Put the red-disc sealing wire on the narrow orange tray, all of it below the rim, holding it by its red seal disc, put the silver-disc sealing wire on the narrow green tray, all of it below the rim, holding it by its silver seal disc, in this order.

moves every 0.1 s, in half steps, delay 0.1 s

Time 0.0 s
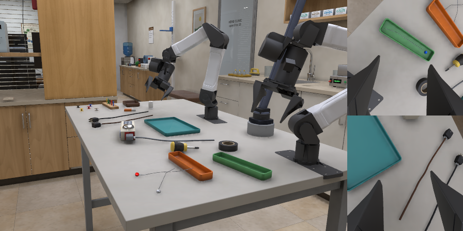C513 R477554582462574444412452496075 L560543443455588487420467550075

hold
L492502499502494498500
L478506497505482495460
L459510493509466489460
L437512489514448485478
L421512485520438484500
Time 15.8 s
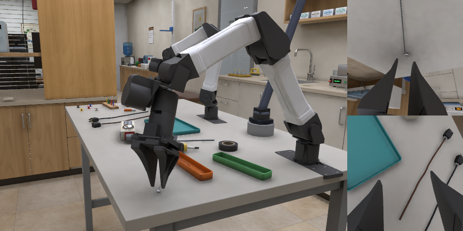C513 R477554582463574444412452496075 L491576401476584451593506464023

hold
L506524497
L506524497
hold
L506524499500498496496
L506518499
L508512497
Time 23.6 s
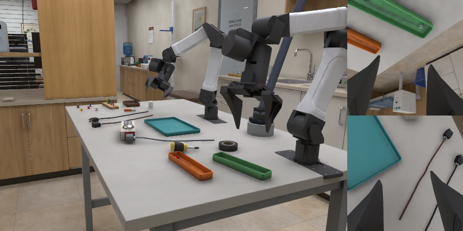C513 R477554582463574444412452496075 L549550432470588462580502441075

hold
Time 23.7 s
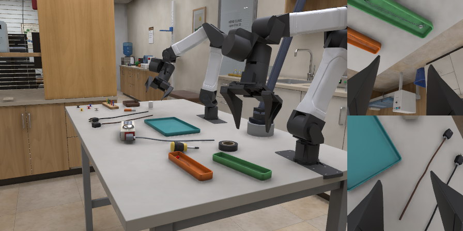C513 R477554582463574444412452496075 L549550432470588462580502441075

done
